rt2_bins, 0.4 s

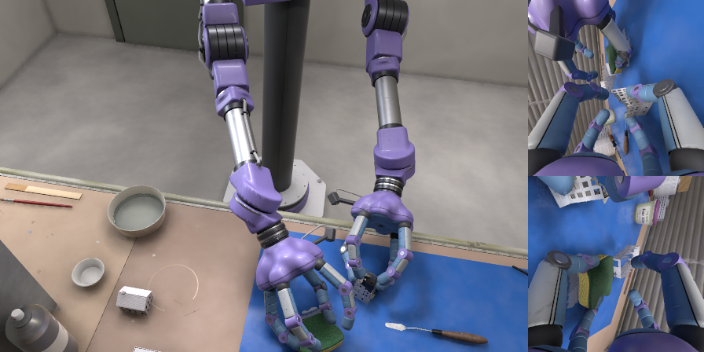R 992 -266 58, 85 23 -48, 52 -59 62, 84, tips 0 -54 179, 50 0 179, 0 50 179, -56 6 180. L 923 -134 64, 78 -54 -33, -59 -45 -67, 49, tips 0 38 178, 31 0 176, 0 -31 175, -37 -2 178. Camera 1226 -462 825, -62 20 -76, 29 96 2

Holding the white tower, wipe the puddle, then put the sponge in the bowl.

0 112 136 141 127 128 141 149 128 128 128 128 128 128 128 128 128 128 128 128 128 129 128 128 128 128 196 128 128 128 128 128 128 128 128 128 128 128 128
